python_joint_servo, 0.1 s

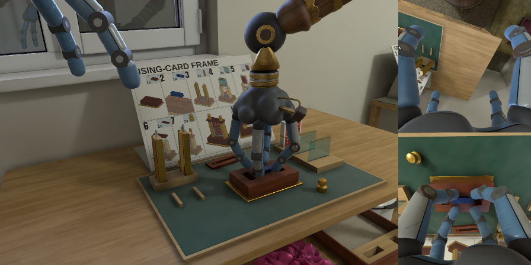R joints 94 47 -132 89 39 -61 10, 406 -411 816, -1 1 -100, 96 29 -1, 41, tips 0 -30 179, 31 0 179, 0 30 179, -30 0 179. L joints 42 36 -96 109 40 -97 9, 501 -3 1067, -2 -9 -100, -56 82 -7, 195, tips 0 110 179, 110 0 179, 0 -110 179, -110 0 179. Torso joints 682. Base. Camera 141 157 1127, 58 -74 -35, -80 -60 -5
right.servo_j([1.642, 0.813, -2.305, 1.562, 0.683, -1.058, 0.176])
right.gripper.move(0.041)
right.move_thumb(0.000, -0.030, 0.179)
right.move_index(0.031, 0.000, 0.179)
right.move_middle(0.000, 0.030, 0.179)
right.move_ring(-0.030, 0.000, 0.179)
left.servo_j([0.732, 0.635, -1.676, 1.904, 0.705, -1.699, 0.159])
left.gripper.move(0.195)
left.move_thumb(0.000, 0.110, 0.179)
left.move_index(0.110, 0.000, 0.179)
left.move_middle(0.000, -0.110, 0.179)
left.move_ring(-0.110, 0.000, 0.179)
torso.move(0.682)
base.move(0.000, 0.000, 0.000)

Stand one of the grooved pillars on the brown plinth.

right.servo_j([1.646, 0.839, -2.302, 1.613, 0.693, -1.086, 0.176])
right.move_index(0.031, 0.001, 0.179)
right.move_middle(0.000, 0.031, 0.179)
